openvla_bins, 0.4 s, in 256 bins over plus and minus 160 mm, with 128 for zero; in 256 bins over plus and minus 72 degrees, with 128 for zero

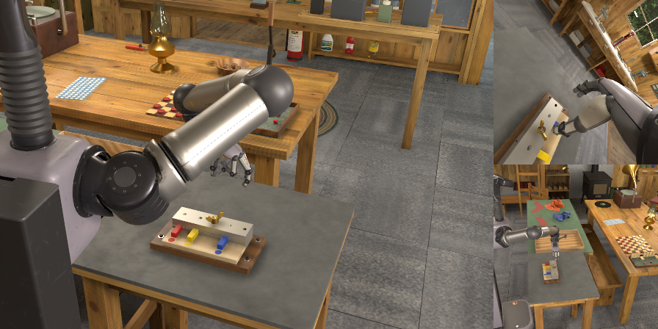R -39 27 1240, -3 87 49, 91 23 -34, 69, tips 12 -2 105, 20 80 105, 5 81 105, -8 34 56. Base. Camera 816, 3 -87 -49

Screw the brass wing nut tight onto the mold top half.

done
